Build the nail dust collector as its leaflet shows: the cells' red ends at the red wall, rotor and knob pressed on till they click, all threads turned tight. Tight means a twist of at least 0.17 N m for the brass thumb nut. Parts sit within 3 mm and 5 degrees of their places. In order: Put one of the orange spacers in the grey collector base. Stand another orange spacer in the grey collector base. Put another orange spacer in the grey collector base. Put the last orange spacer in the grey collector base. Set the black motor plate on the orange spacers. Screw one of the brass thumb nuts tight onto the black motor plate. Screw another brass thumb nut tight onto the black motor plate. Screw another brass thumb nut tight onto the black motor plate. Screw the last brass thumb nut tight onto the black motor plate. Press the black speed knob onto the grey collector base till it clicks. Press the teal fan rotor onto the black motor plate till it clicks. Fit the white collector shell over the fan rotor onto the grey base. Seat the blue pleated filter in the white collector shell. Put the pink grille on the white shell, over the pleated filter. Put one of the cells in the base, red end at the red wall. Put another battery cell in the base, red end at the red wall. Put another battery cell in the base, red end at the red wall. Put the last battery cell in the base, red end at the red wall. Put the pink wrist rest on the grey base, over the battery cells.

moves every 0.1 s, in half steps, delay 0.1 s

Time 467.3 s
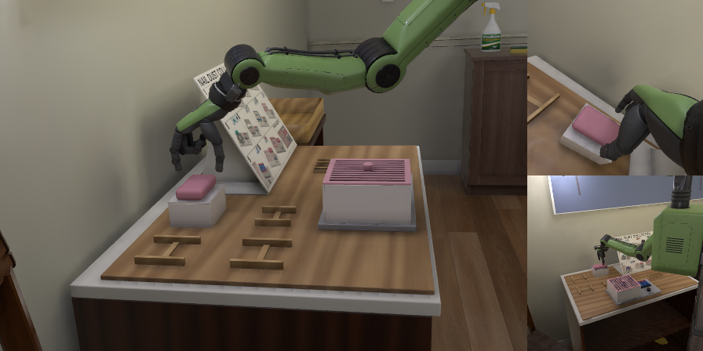C517 R466585546499600503402499522048t515504624i515589625m507544574r490540566e560543565

hold
R498506494498500500500
R495512488498498500500
R495516486
R495516488498498500500
R497518492
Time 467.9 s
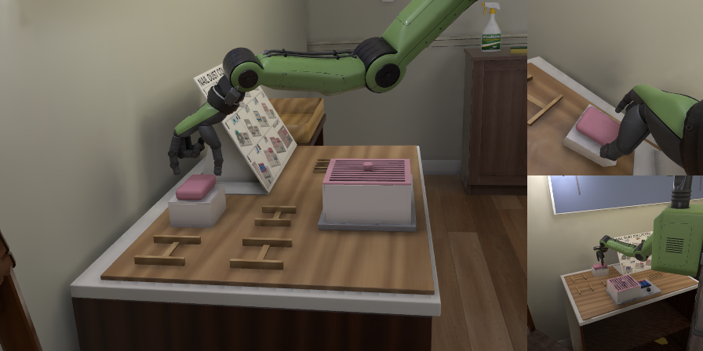C517 R465587544499600502402499521048t515504624i515589625m507544574r490540566e559543563

R498516494498498500500
R498512496
R498510498
R500516502
R502520502
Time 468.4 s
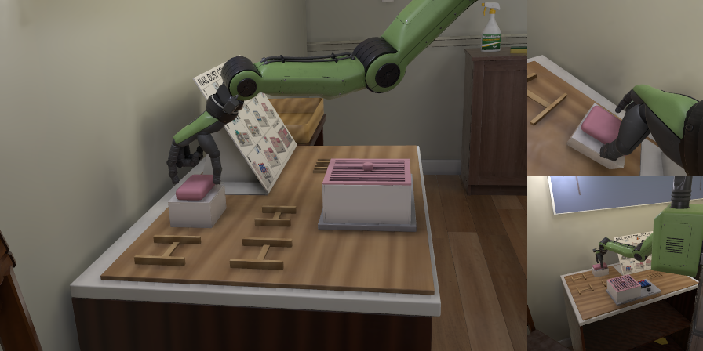C517 R464591543500600500402500520048t515504624i515589625m507544574r490540566e559542562

R502514500
hold
R500500500500502500500
hold
R500500500500500500500
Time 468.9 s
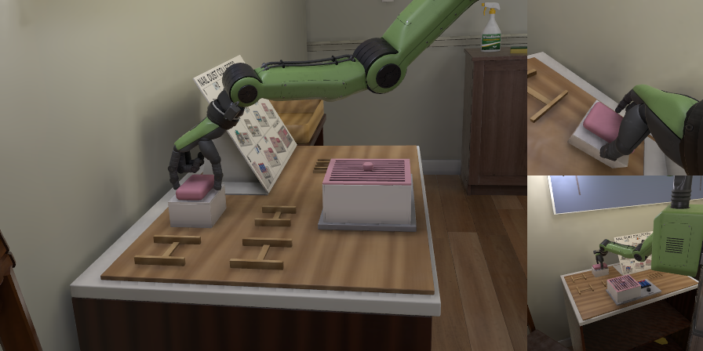C517 R465594543500600500402500520048t515504624i515589625m507544574r490540566e559543562

Rt500504500i500496500
Rt500505500i500495500
Ri500495500
Rt500504500i500495500
Rt500504500i500495500
Rt500504500i500495500
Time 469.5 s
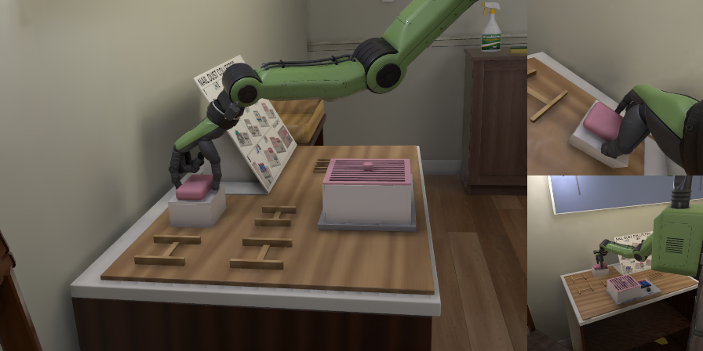C517 R464594543500600500402500520040t515509624i515583625m507544574r490540566e559543562

Rt500504500i499500500
R500498500t500503500i500501500
Rt500504500i500494500
Rt501515498i502483498m500500498r500500498
Rt502525495i503473494m500500497r500500497
Rt502529494i503472493m500500497r500500497
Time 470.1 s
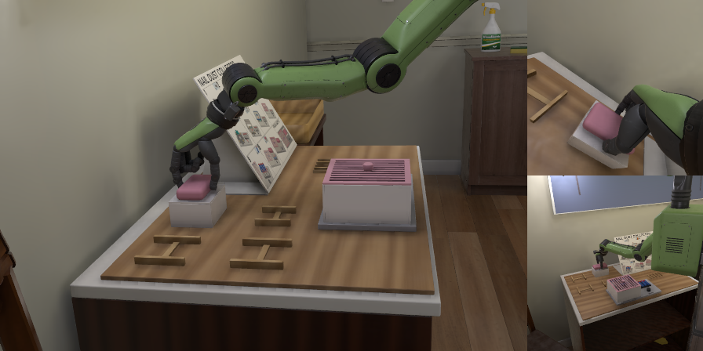C517 R464594543500600500402500520033t515513624i515579625m507544573r490541565e559543562

Rt502530493i503471493m500500497r500500497
Rm500500497r500500497
Rt502530493i503471493m500500497r500500497
Rm500500497r500500497
hold
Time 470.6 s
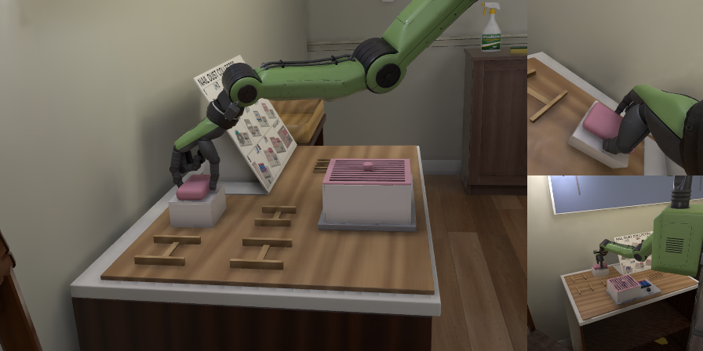C517 R464594543500600500402500520032t515514624i516579625m507544568r490541560e559543562

R500496500m500500497r500501498
R500482500500502500500
R504466500500504500500m500500497r500501498
R528464500502504500500
R556472502502504500500
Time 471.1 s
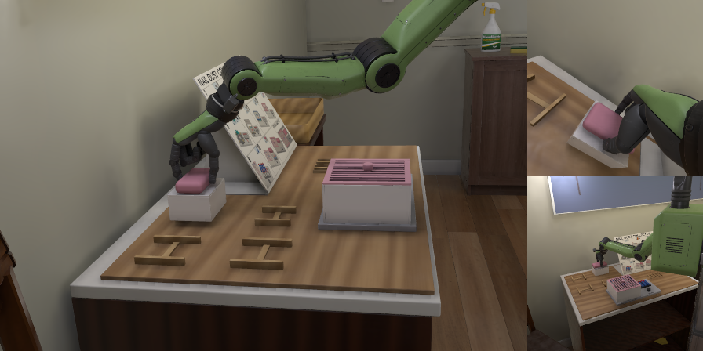C517 R465589543500600500402500522032t515514624i515579625m507544564r490542557e559543562

R578480505502504500500m500501499r500501499
R590482504502504500500
R594488504500504500500
R597492506500504500500
R597494508
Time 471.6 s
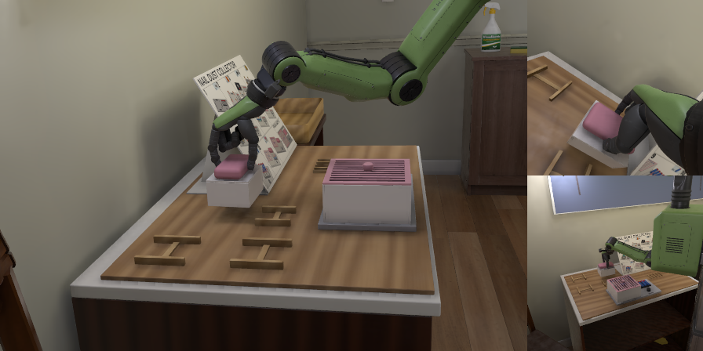C517 R487585545499600501403499525033t515514624i515579625m507545563r490543555e573552573

R595494508500502498500
R589494506
R579496507500502498500
R565496506
R548498503500502498500
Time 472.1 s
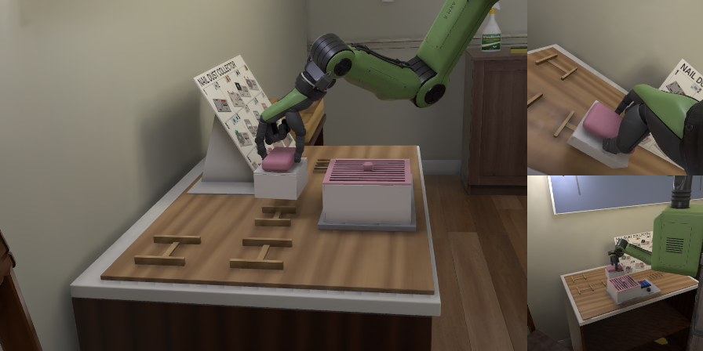C517 R509583547499600501404499527033t515514624i515579625m507545563r490543555e587556586

R526500500
hold
R502500498
hold
R500500498500500500500
B500500491
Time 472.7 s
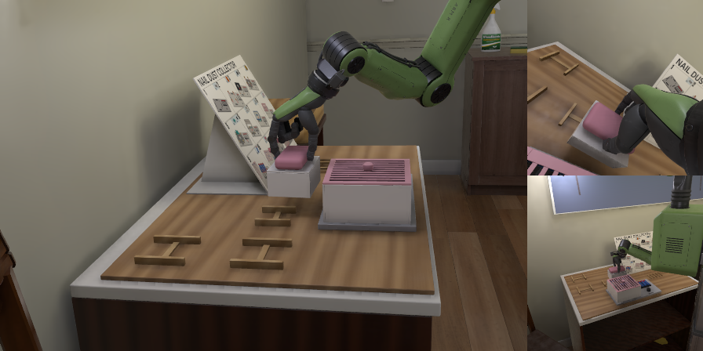C517 R514583548500600501404500527033t515514624i515579625m507545563r490543555e591557588

B500500474
R502498502 B500500456
R502498504 B500500443
B500500435
B500500434
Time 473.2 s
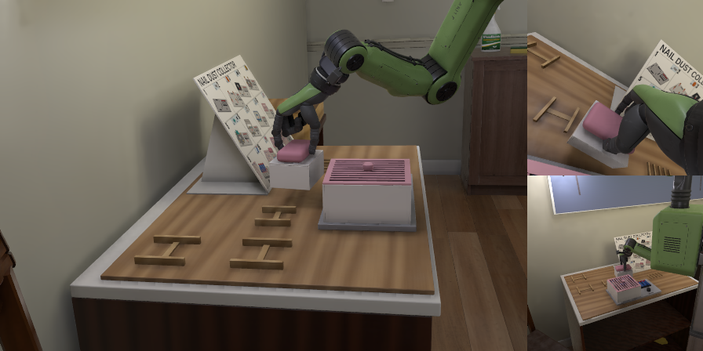C517 R517583563500600501407500538033t515514624i515579625m507545563r490543555e598556595

R502500500 B500500439
Rt503530493 B500500450
B500500466
R497498499 B500500485
R497498497
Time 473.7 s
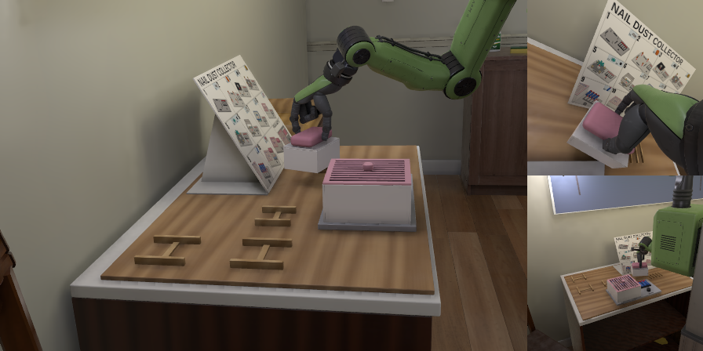C517 R527583591500600501417500555033t515514624i515579625m507545563r490543555e613557606

hold
hold
hold
hold
R513496488500494500500
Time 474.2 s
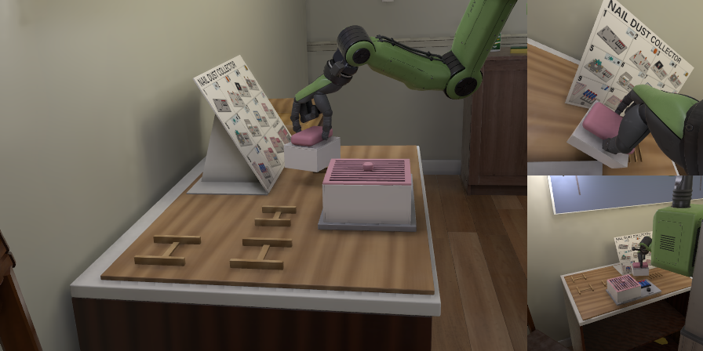C517 R527583591500600501417500556033t516514624i515579625m507545563r490543555e613557606

R527492476503486501500
R542490466503478501500
R551490460503474501500
R558492455502470499500
R558494455502470499500
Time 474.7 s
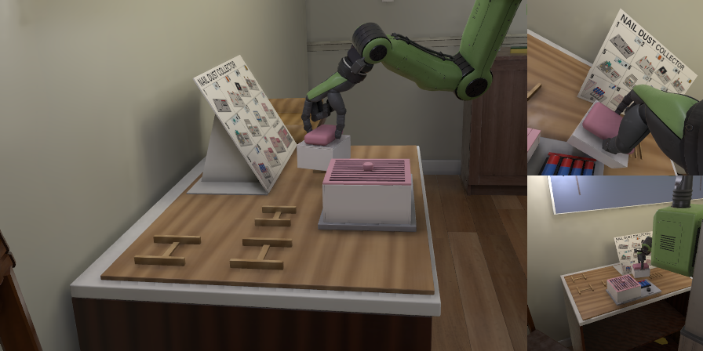C517 R534581585499600502410498543033t516514624i515579625m507545563r490543555e620558606

R548496464503474501500
R535500473503478501500
R519508484502486499500
R507514491499494498500
R502512495
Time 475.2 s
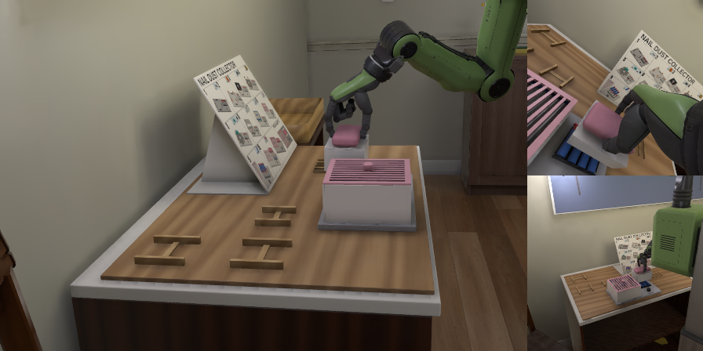C517 R545581577498600505403497523033t516514624i515579625m507545563r490543555e630559604

hold
hold
hold
R500500500
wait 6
R501498502
hold
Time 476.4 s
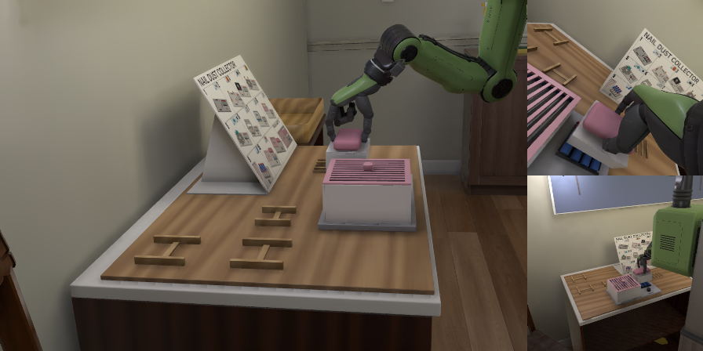C517 R546582577499600504403498522033t516514624i515579625m507545563r490543555e631559604

R500500500
R499500498500498500500
R503500497
R510502494498498501500
R515504490498498501500
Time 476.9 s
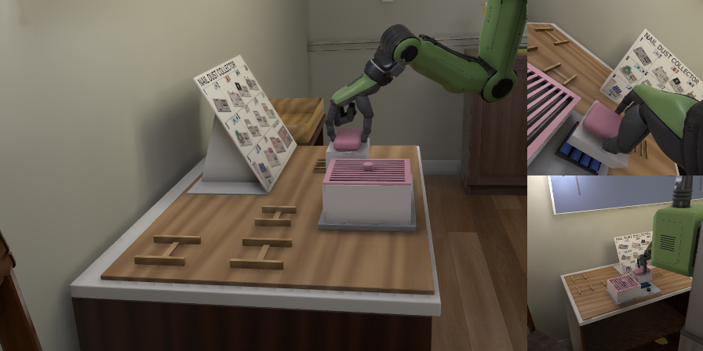C517 R546582577498600504402497522033t516514624i515579625m507545563r490543555e632559604

R515506490497496499500
R513506490
R512506491497498499500
R510508492
R509508494498498501500
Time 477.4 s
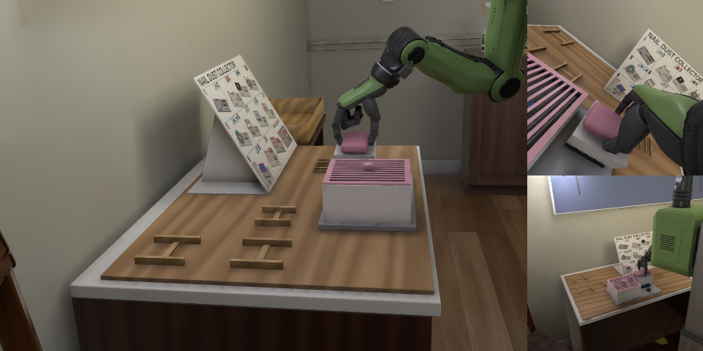C517 R549584574499600502402498519033t516514624i515579625m507545563r490543555e636559603

R506506498
hold
hold
R499500498
hold
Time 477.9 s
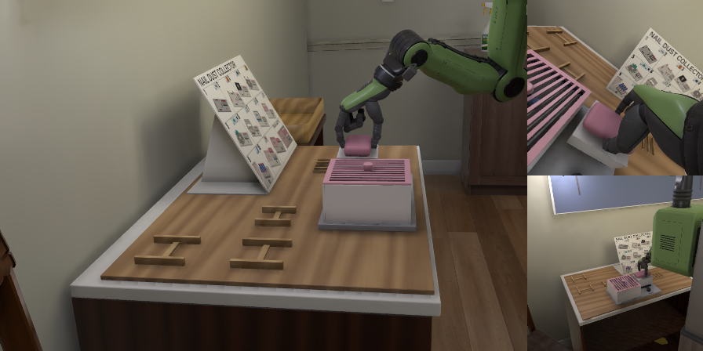C517 R550585574499600501402498519033t516514624i515579625m507545563r490543555e638559603

hold
R502504499499500498500
R500508500
R500508500
R500508500
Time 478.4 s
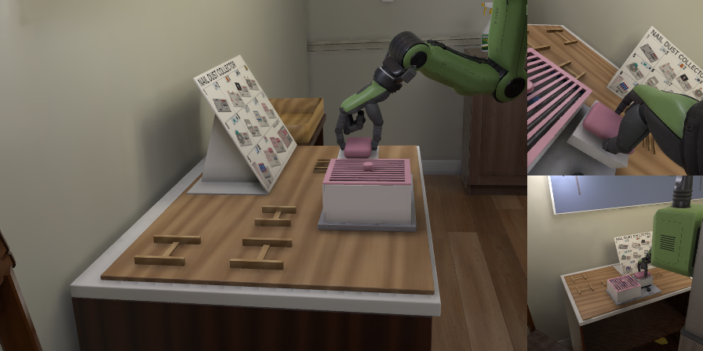C517 R550587574499600501402499519033t516514624i515579625m507545563r490543555e638559603

R500510500
R500512500
R500512500
R500510500498502501500
R500510500
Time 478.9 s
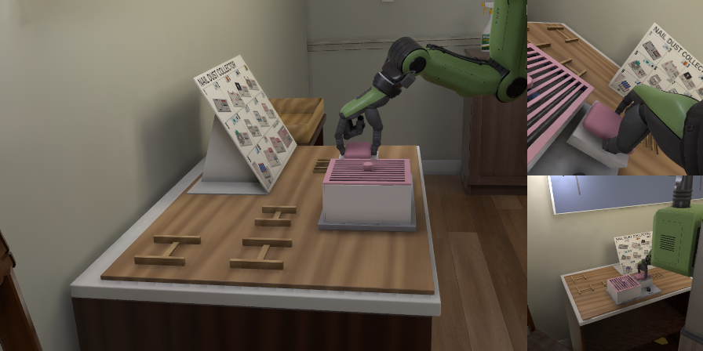C517 R550589574500600500402500518033t516514624i515579625m507545563r490543555e639559602

R500508500499500498500
hold
R502500499500500500500
hold
hold
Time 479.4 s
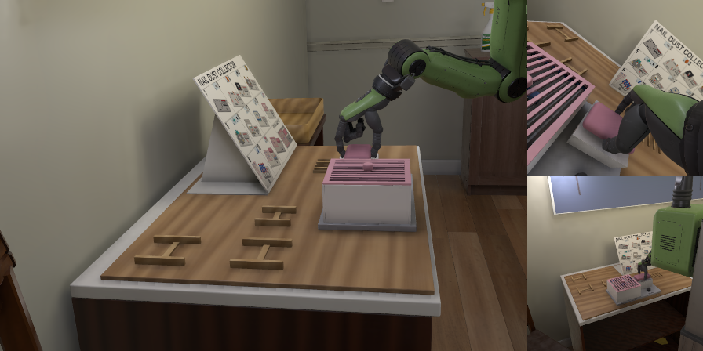C517 R550591574500600500402500519033t516514624i515579625m507545563r490543555e639560602

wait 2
R500504500t501520497i502480497
Rt500505500i500495500
Rt500499500i500501500
R498502501t500498500i500502500
R498498501t500497500i500503500
R500490500t500494500i500505500m500500501r500500501
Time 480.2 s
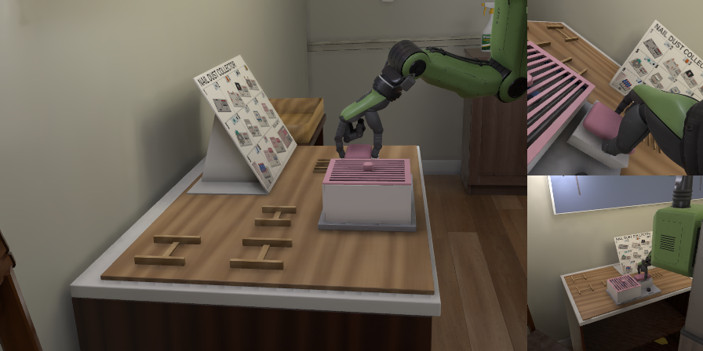C517 R550591574500600500402500519037t516512624i515581626m507545563r490543555e639559602

R500476500500502500500t500493500i500506500m500499505r500499505
R500464500500506500500t500496500i500504500m500499506r500498507
R498442501500510500500m500500506r500498507
R498426501502514499500m500500506r500499505
R497420499500518496500m500500505
